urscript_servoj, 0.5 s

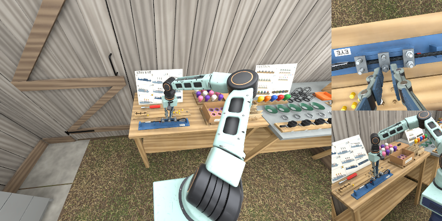R joints 40 67 68 99 -69 66 44, 544 39 83, 1 0 -100, -11 99 0, 18. Torso joints 438. Base. Camera 0 126 725, 68 -8 -73, -12 -99 0
servoj([0.6977, 1.1748, 1.1945, 1.7249, -1.2059, 1.1587, 0.7683])
rq_move(223)
set_torso([0.438])
set_base([0.000, 0.000, 0.0000])

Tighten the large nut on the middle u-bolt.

servoj([0.7171, 1.2511, 1.2725, 1.7378, -1.2927, 1.2343, -0.0620])
